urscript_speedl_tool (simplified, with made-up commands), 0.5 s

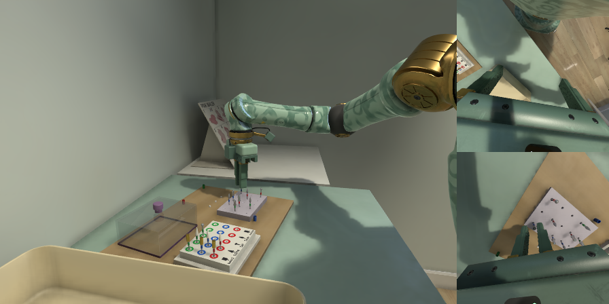R 35 277 761, 0 100 0, 40 0 -92, 17. L 273 16 189, 0 100 0, 40 0 -92, 110. Base. Camera 335, 0 24 97, 100 0 0

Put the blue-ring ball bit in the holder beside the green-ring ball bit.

right: speedl(in_tool([0.001, 0.000, 0.008, 0.01, 0.01, 0.01]), a=5)
right: rq_move(255)
left: speedl(in_tool([0.000, 0.000, 0.000, 0.00, 0.00, 0.00]), a=5)
left: rq_move(0)
set_base([0.000, 0.000, 0.000])
